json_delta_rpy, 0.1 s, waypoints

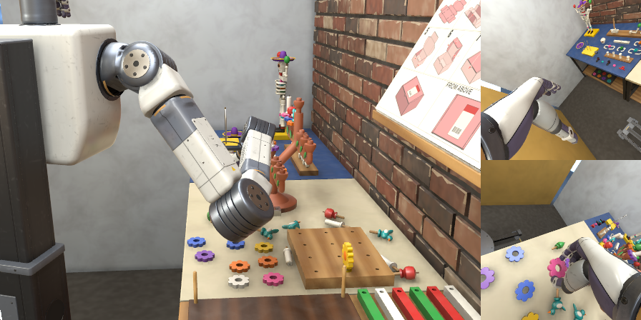R 357 -312 112, -1 -1 -100, 66 75 -1, 23, tips 15 21 124, 15 73 125, 6 44 63, -10 41 57, -22 41 51. L 549 299 588, 0 0 -100, -100 0 0, 96, tips 15 12 123, 21 -106 124, 4 -106 125, -13 -107 122, -28 -104 102. Base. Camera -920 -696 601, 93 26 -28, 27 -96 -1

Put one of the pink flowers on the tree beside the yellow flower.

{"right": {"position": {"x": 81.1, "y": -9.8, "z": 13.5}, "rotation": {"roll": 0.1, "pitch": -0.1, "yaw": -6.7}, "grip": 0.08, "thumb": {"thumb_x": 1.1, "thumb_y": 16.7, "thumb_z": -4.0}, "index": {"index_x": 1.8, "index_y": -17.5, "index_z": -3.8}, "middle": {"middle_x": 0.0, "middle_y": 0.0, "middle_z": -0.1}, "ring": {"ring_x": 0.2, "ring_y": 1.9, "ring_z": -0.9}, "little": {"little_x": 0.6, "little_y": -0.6, "little_z": 0.0}}, "left": {"position": {"x": 0.2, "y": -0.1, "z": -0.2}}}
